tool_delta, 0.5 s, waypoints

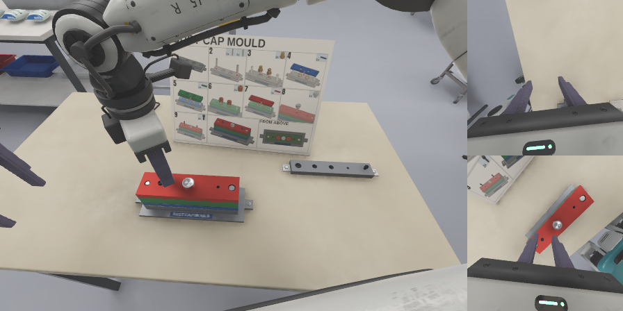R -144 344 237, 0 100 0, 51 1 -86, 36. L -389 336 169, 0 100 0, 6 0 100, 70. Base. Camera 467, 0 77 63, 100 0 0

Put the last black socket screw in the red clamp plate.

R616545501499500433500 L500500500 B500500500
